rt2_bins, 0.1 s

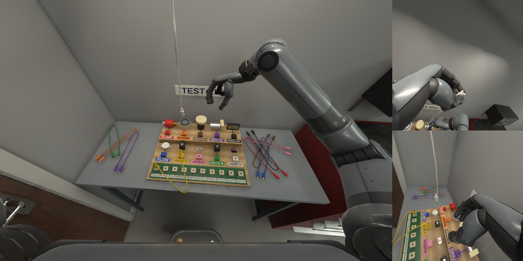R 541 -77 332, -25 24 -94, 70 72 0, 36, tips 17 20 124, 26 74 125, 6 73 125, -13 40 67. L 480 28 821, 5 -92 -39, -100 -6 0, 7, tips 16 -35 123, 25 -58 125, 6 -58 124, -14 -42 56. Base. Head 0 49. Camera 129 0 641, 66 0 -75, 0 -100 0

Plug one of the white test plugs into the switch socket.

0 128 128 128 128 128 128 158 128 128 128 128 128 128 128 128 128 128 128 128 128 121 129 126 128 129 255 128 128 128 128 128 128 128 128 128 128 128 128 128 128 128 128 128
